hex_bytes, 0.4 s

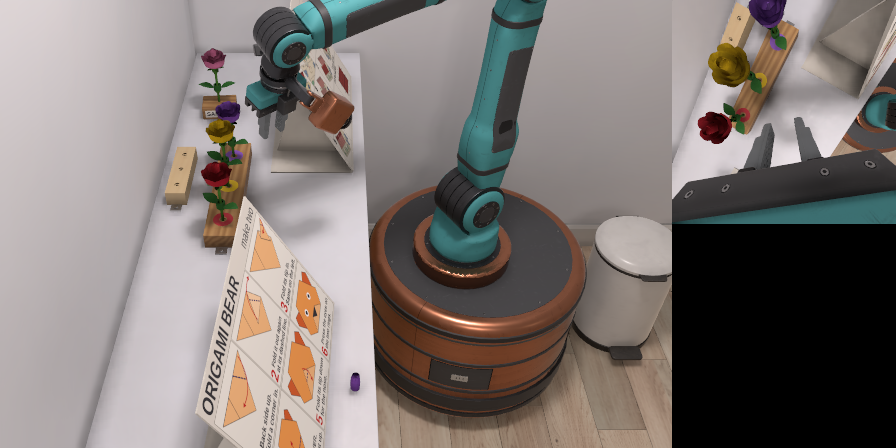R -127 834 1200, -15 97 17, 76 0 65, 29. Base. Camera 1048, 0 67 74, 100 0 0

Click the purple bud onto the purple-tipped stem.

29364282B7F67F27FABCA800800800
